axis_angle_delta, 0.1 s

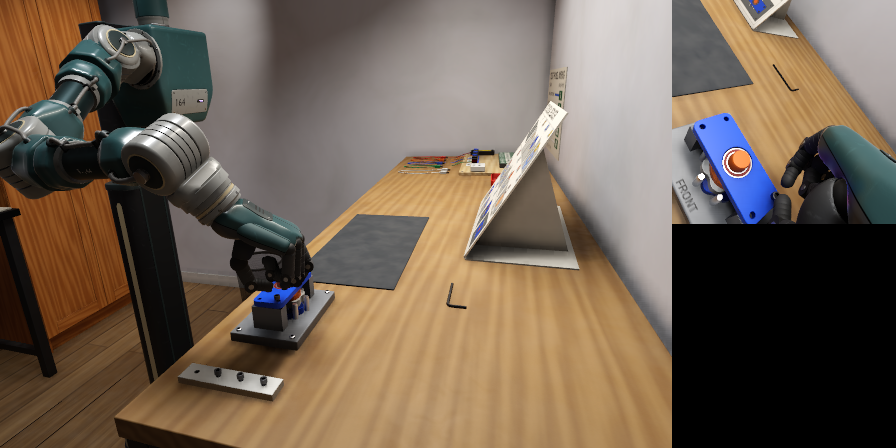R 567 -445 67, 0 1 -100, 87 50 0, 1, tips 18 35 106, 19 58 107, 6 44 70, -10 42 62, -22 41 56. Base. Camera 832 -896 318, -35 89 -30, 94 35 -6

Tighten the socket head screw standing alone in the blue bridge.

position: 0.0 0.1 -0.1; rotation: 0.01 0.01 1.00 9.5; gripper: 0.6; thumb: 0.0 -0.3 0.1; index: 0.0 0.4 0.1; middle: 0.0 0.0 0.1; ring: 0.0 0.1 0.1; little: 0.0 0.0 0.1
base: 0.0 0.0 0.0
